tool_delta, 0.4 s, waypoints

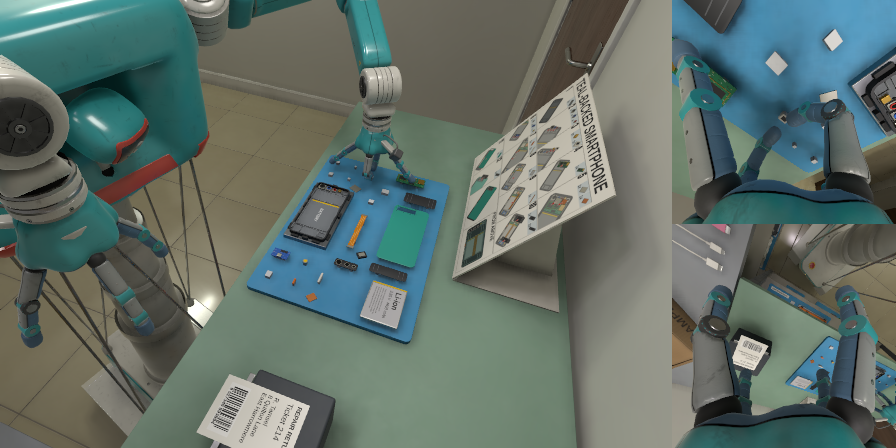R -230 368 256, 0 100 0, 59 0 81, 126, tips 0 -73 123, 72 0 123, 0 72 123, -72 0 123. L 117 564 738, 4 100 -1, -34 0 -94, 13, tips 0 13 111, 94 0 110, 0 -14 111, -96 0 109. Camera 592, 4 70 71, 100 -6 0

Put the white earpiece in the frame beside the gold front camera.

R500500500 L500500510499499499499t500500500i502500498m500500500r500500500
